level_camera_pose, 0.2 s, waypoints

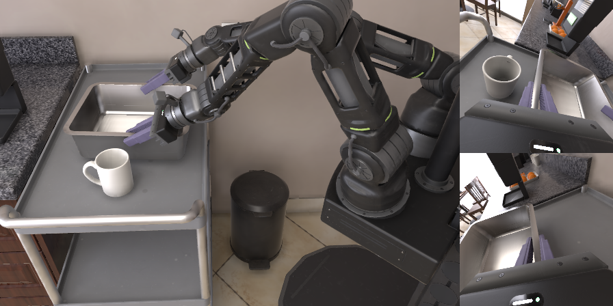R -246 626 1058, -83 56 -2, 5 11 99, 17. L -247 626 813, -82 55 16, 4 -22 98, 17. Camera 1573, 0 64 77, 100 0 0
R438656515417556498505511599017 L438657453418555516504478598017

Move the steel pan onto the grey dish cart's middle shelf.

R444650517416555498504511599000 L443650456418555516504478597000
